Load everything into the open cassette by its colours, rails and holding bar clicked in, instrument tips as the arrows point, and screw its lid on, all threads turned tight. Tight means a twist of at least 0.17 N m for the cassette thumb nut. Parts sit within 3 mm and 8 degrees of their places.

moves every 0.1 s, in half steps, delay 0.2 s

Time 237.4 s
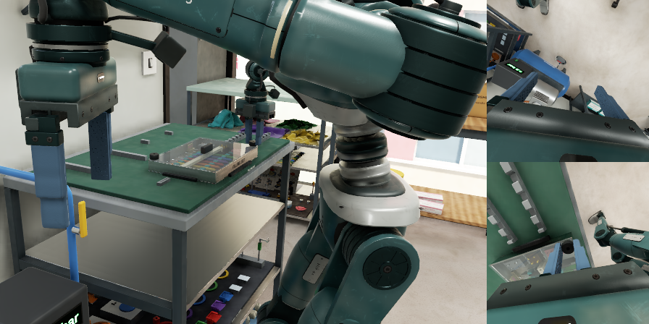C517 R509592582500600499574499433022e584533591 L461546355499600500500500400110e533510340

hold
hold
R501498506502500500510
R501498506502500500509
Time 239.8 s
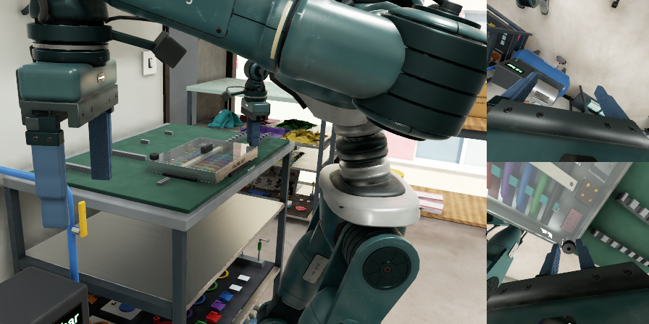C517 R509591582500600499439501579031e576510601 L462546355499600500500500400110e533510340

R500500498500380500500e493488504
R500502498500380500500
R500500500500382500500e493486504
R502500500500394500500
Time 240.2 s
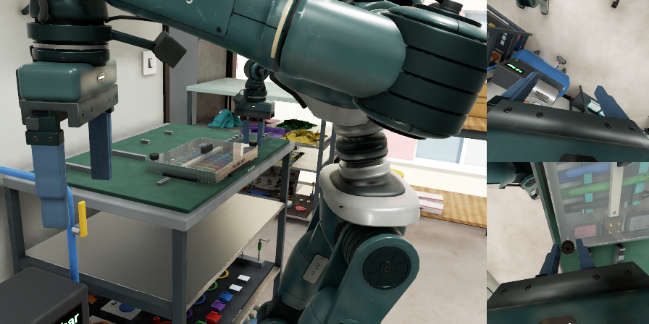C517 R509592582500600499401500514031e575507602 L462546355499600500499500400110e533510340

R500500500500412500489
R500502500500448500500e494498501
R498500500500482500500
R494500499
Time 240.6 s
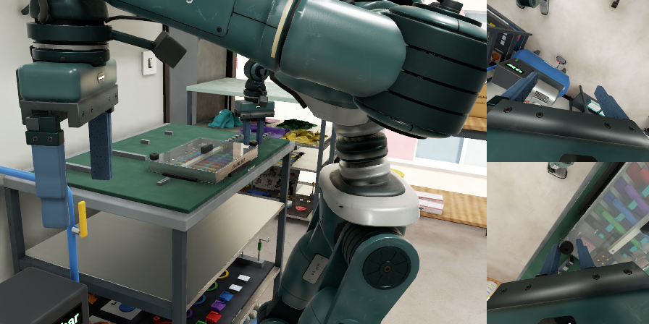C517 R509592582501600499416500445026e574504602 L462546355499600500499500400110e533510340

R494500499498508502500
R494500499500548502497
R494500499500590502500e506512499
R494500499500610502500
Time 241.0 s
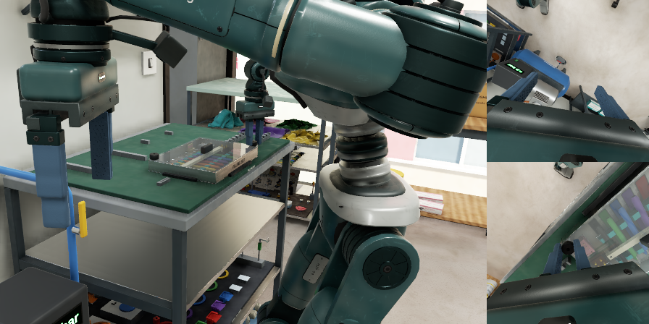C517 R510592582501600499415500448023e574505602 L462546355499600500499500400110e533510340

R494498501500616502500e509518494
R496498501500618502500
R496498501500618502500e509520494
R498498500500618500500
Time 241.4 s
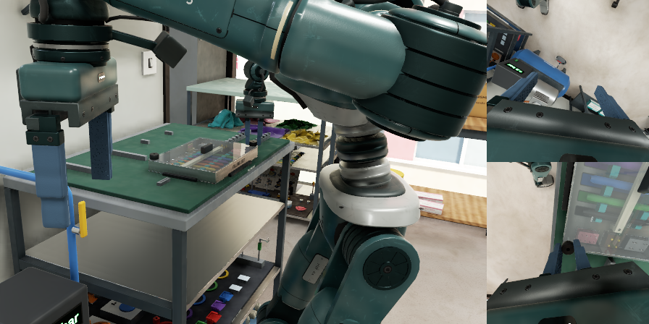C517 R509592582500600499403501524023e575508601 L462546355499600500500500400110e533510340

R498498500500616500500e513524493
R500498500500614500500
R500498500500614500500e515522493
R502498500500614500500
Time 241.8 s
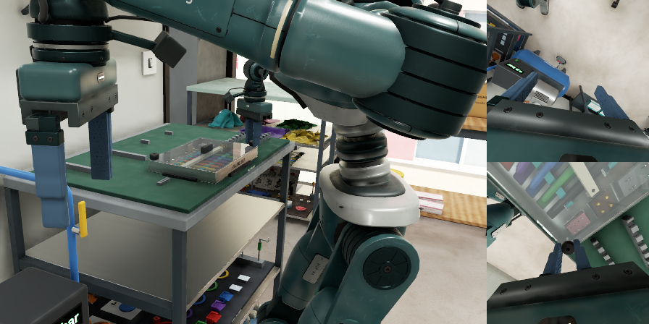C517 R509592582500600499455501589023e577512600 L461545355499600500500500400110e533510340

R502498500500616500500e512522491
R502498500500614500500e510526490
R502498498500614500500
R502498498500614500500e510526490
